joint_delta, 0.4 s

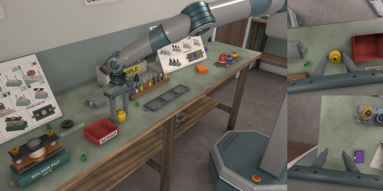R joints 98 53 -119 101 -89 67 -133, 590 -362 129, 0 0 -100, 0 100 0, 60. L joints 80 77 -122 50 118 -57 -32, 417 841 24, 0 0 -100, -4 100 0, 60. Torso joints 778. Base. Camera -267 1393 651, 60 -62 -52, -72 -70 0

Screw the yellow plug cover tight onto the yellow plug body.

L506503500504494496504484 B500500500
